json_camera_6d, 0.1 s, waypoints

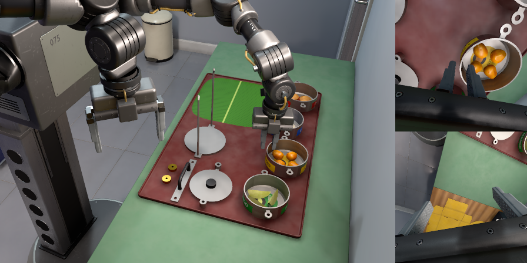R -132 15 767, 0 77 64, 96 -18 22, 110. L 210 38 1172, -1 77 64, 100 5 -5, 21. Base. Camera 867, 1 -77 -64
{"right": {"position": [-0.132, 0.015, 0.767], "rotation": [-0.288, -0.616, 0.733, 0.958, -0.182, 0.223], "gripper": 0.110}, "left": {"position": [0.210, 0.038, 1.172], "rotation": [0.070, -0.636, 0.768, 0.997, 0.054, -0.046], "gripper": 0.021}, "base": [0.000, 0.000, 0.000]}

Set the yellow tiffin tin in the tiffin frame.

{"right": {"position": [-0.132, 0.015, 0.767], "rotation": [-0.288, -0.616, 0.733, 0.958, -0.181, 0.223], "gripper": 0.110}, "left": {"position": [0.209, 0.065, 1.194], "rotation": [0.070, -0.636, 0.768, 0.998, 0.054, -0.046], "gripper": 0.021}, "base": [0.000, 0.000, 0.001]}
